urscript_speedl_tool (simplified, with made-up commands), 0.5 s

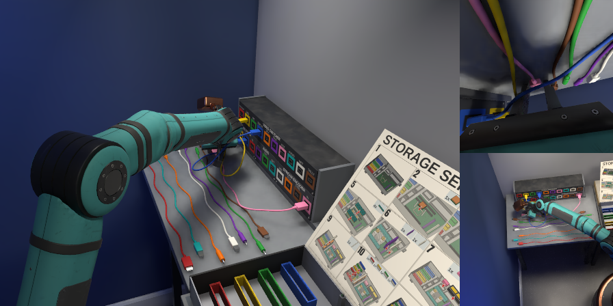R -36 625 1162, -14 71 69, -98 0 -20, 29. Camera 641, 1 48 88, 100 -2 0

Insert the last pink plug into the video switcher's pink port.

speedl(in_tool([0.001, 0.002, 0.001, 0.00, -0.01, 0.00]), a=5)
rq_move(255)
